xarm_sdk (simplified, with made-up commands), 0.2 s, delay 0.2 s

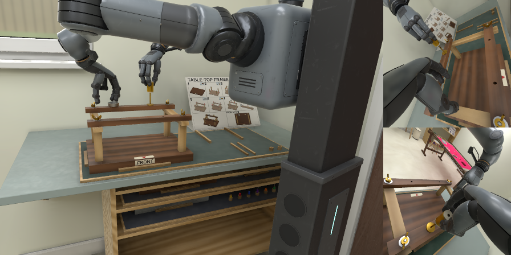R 569 136 279, -5 7 -100, -38 92 9, 16, tips 17 31 123, 25 65 124, 6 64 124, -14 43 56. L 518 343 237, -1 1 -100, -36 93 1, 58, tips 17 -10 123, 27 -84 125, 6 -84 125, -13 -40 67. Base. Camera -419 670 432, 76 -58 -29, -60 -80 4
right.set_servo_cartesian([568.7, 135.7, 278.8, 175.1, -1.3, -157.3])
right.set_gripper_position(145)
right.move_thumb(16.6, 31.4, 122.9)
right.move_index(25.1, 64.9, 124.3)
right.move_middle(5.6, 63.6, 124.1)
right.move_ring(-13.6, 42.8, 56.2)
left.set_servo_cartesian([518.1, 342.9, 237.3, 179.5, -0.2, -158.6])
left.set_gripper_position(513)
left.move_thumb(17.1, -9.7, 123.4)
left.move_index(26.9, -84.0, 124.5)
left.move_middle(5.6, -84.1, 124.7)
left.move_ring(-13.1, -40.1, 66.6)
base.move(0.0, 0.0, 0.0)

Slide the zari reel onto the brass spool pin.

right.set_servo_cartesian([567.7, 136.4, 274.4, 175.1, -1.3, -157.3])
right.set_gripper_position(10)
right.move_thumb(17.9, 47.4, 117.9)
right.move_index(24.2, 56.2, 121.6)
right.move_middle(5.6, 55.8, 121.1)
right.move_ring(-13.4, 42.5, 56.5)
left.set_servo_cartesian([517.9, 343.0, 237.4, 179.5, -0.2, -158.6])
left.set_gripper_position(514)
left.move_thumb(17.2, -9.5, 123.4)
left.move_index(27.1, -84.4, 124.5)
left.move_middle(5.6, -84.5, 124.7)
left.move_ring(-13.4, -40.8, 65.9)
